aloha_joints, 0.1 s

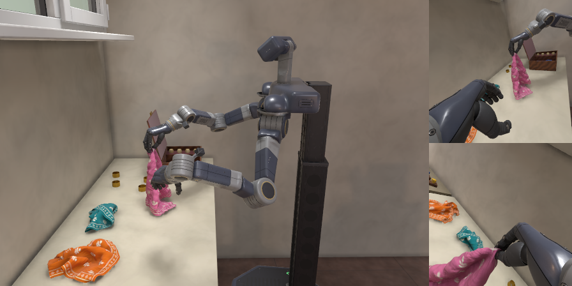R joints 10 70 -67 80 33 -55 35, 624 92 1072, 33 20 -92, 78 49 39, 0, tips 14 40 125, 22 51 126, 6 51 126, -13 47 122, -28 49 109. L joints 75 56 -42 71 96 -101 -40, 446 410 1042, -2 -48 -87, -82 51 -26, 50, tips 15 -14 124, 21 -79 125, 4 -79 125, -12 -80 121, -28 -82 109. Torso joints 614. Base. Camera 164 1476 1542, 11 -95 -29, -99 -12 0
[1.312, 0.978, -0.728, 1.236, 1.670, -1.754, -0.692, 0.52, 0.015, -0.014, 0.124, 0.021, -0.079, 0.125, 0.004, -0.079, 0.125, -0.012, -0.080, 0.121, -0.028, -0.082, 0.109, 0.178, 1.216, -1.170, 1.390, 0.582, -0.965, 0.606, 0.00, 0.014, 0.040, 0.125, 0.022, 0.051, 0.126, 0.006, 0.051, 0.126, -0.013, 0.047, 0.122, -0.028, 0.049, 0.109, 0.614, 0.000, 0.000, 0.000]

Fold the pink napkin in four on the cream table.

[1.313, 0.977, -0.728, 1.236, 1.669, -1.753, -0.693, 0.53, 0.015, -0.014, 0.124, 0.021, -0.079, 0.125, 0.004, -0.080, 0.125, -0.012, -0.080, 0.121, -0.028, -0.082, 0.109, 0.160, 1.237, -1.146, 1.458, 0.501, -0.989, 0.687, 0.00, 0.020, 0.083, 0.100, 0.018, 0.026, 0.113, 0.005, 0.038, 0.119, -0.013, 0.046, 0.122, -0.027, 0.049, 0.109, 0.615, 0.000, 0.000, 0.000]
